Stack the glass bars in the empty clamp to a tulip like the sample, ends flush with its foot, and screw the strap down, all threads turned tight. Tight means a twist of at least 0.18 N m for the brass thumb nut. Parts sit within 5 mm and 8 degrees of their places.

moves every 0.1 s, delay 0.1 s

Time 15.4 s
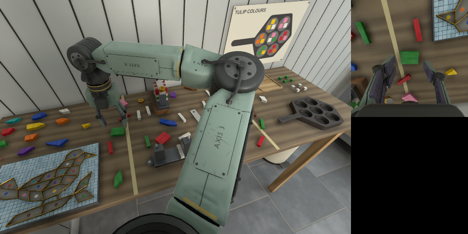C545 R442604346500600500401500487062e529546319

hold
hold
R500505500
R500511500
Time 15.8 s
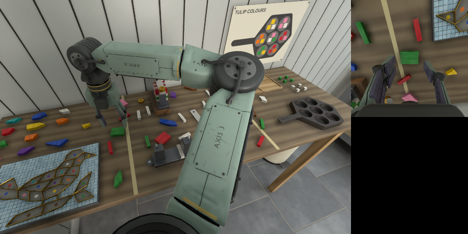C545 R442604346500600500401500487062e529546319

R499520500
R499524500
R500521500
R500514500
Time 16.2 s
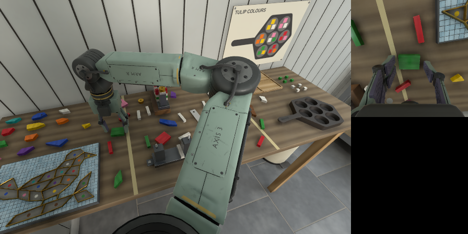C545 R442613346500600500401500487062e529549320

R500507500
hold
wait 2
R500500500500501500482
hold
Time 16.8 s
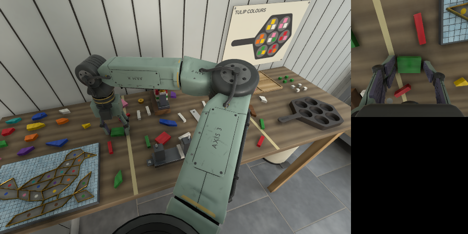C545 R442615346500600500401500487062e529550321

hold
hold
hold
hold
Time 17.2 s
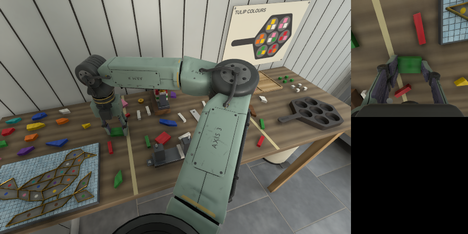C545 R442615346500600500401500488049e529550321

R500500500500500500493
R500500500500500500504
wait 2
R500495500
R501488500
R504476499500502500500
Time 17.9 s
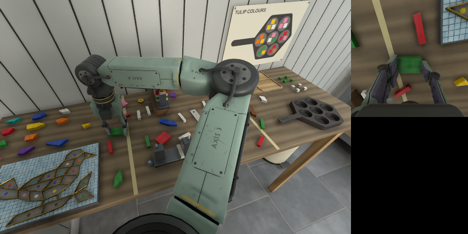C545 R442614346500600500401500488049e529549320

R510464495500507500500
R520461489500515500500e518489486
R534469483500525500500e532498481
R543477481499531500500e538495473
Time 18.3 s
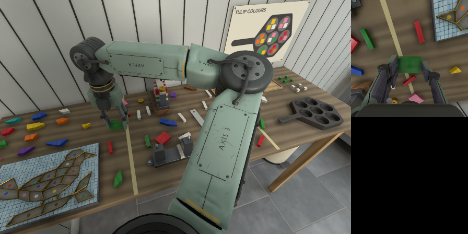C545 R448600343500600501400500503049e537545314

R546479479499534500500e539486465
R546480477499534500500e538493465
R546482477499534500500e537501465
R546487478498534500500e535502462
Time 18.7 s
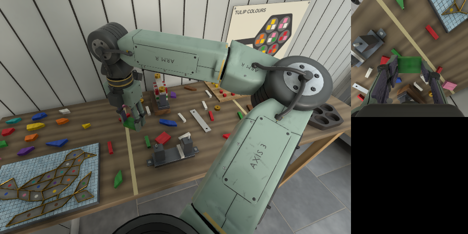C545 R465592335499600501410499544049e550542303

R547492478499535499500
R546497478499535499500
R545499479499534500500
R538500483499528500500
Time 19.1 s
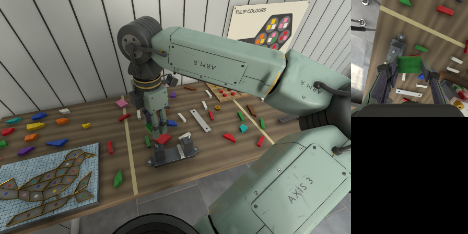C545 R486588324500600501447499585049e566540279

R527501487499520500500
R516501492499512499500
hold
hold
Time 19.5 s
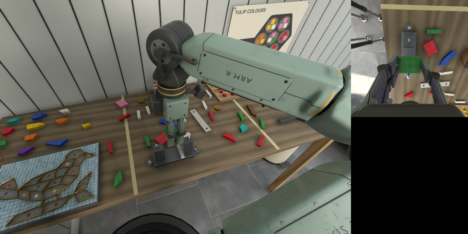C545 R496588320500600500471500596049e570540269

R500500500500500500500
R500500500
R499504500
R499510499
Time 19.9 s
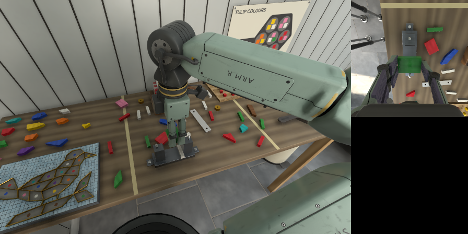C545 R496588320500600500471500596049e570540269

R499520499
R499531499e505514504
R499538500e505517506
R499538500e505516505
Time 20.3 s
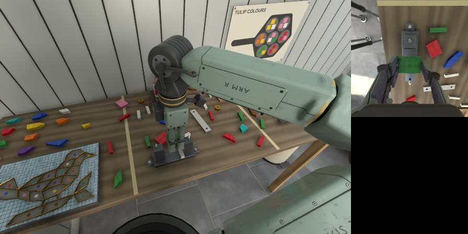C545 R496599319500600500471500596049e572545271

R500531500
R500522500
R501515501
R502507501
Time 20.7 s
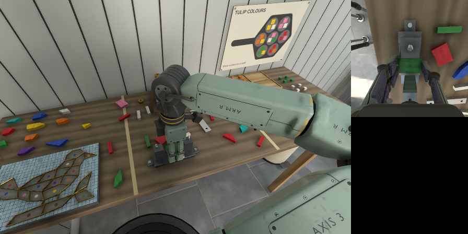C545 R496610319500600500471500596049e573548272

R502503502
R501501501
hold
hold
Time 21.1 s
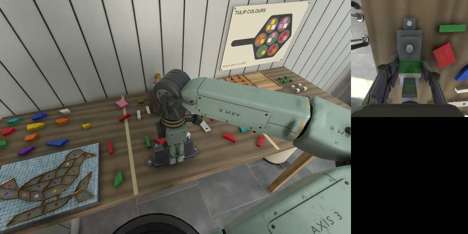C545 R496612320500600500471500596049e573549272

R500501500500500500510
hold
hold
hold
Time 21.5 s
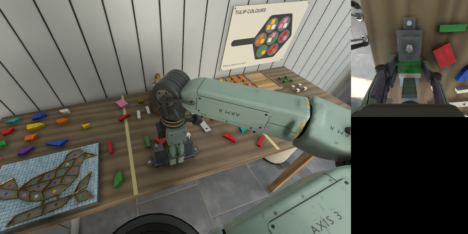C545 R496612320500600500471500596059e573549272

hold
hold
R500496500
R500488500
R501476500
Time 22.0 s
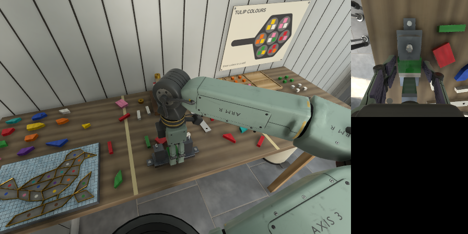C545 R496610320500600500471500596059e573548271

R501462500
R501453503
R502450506e493484499
R508461517
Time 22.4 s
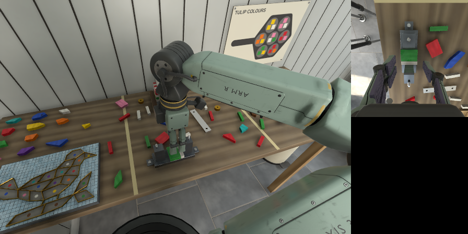C545 R497594320500600500471500596059e571543270

R516481533500499500500
R522499546
R523507549
R523509549
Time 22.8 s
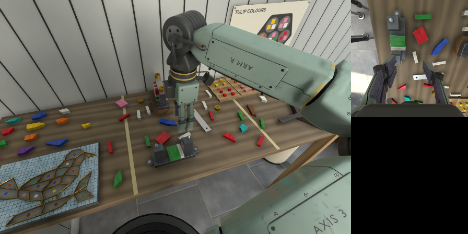C545 R505588337499600500470500595059e569542275

R523511549
R523512549501499499500
R523513550
R523513549501499500500
